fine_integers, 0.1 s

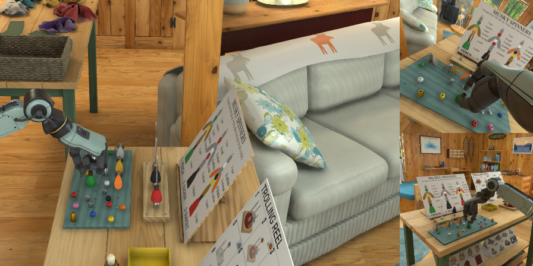R 613 -57 943, 6 16 -98, 94 -35 0, 12, tips 19 34 149, 21 78 150, 8 52 89, -13 48 80. Camera 200 -1578 1865, 39 80 -45, 91 -42 5
61301,-5683,94300,-24949,-17273,-2160,1173,1928,3418,14875,2075,7786,14994,759,5216,8929,-1338,4833,7951

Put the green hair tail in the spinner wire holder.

61292,-5686,93960,-24969,-17268,-2174,532,1929,3930,14875,2074,7387,14994,747,5228,8908,-1338,4844,7944
